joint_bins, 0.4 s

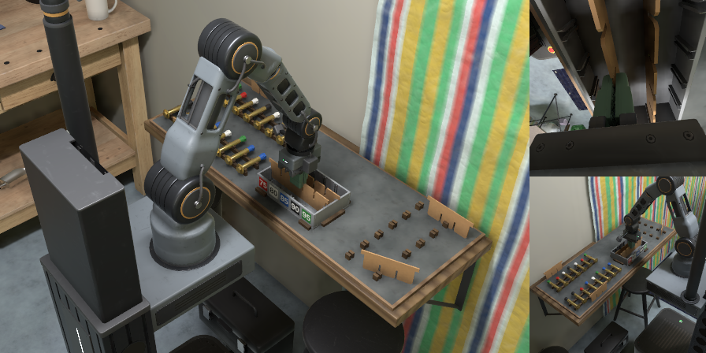R joints -1 21 127 1 33 89, 414 10 81, -1 1 -100, 100 2 -1, 2. Torso joints 541. Base. Camera -513 -939 1216, 50 58 -65, 76 -65 1

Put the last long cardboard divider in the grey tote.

128 134 128 128 122 128 0 128 128 128 128
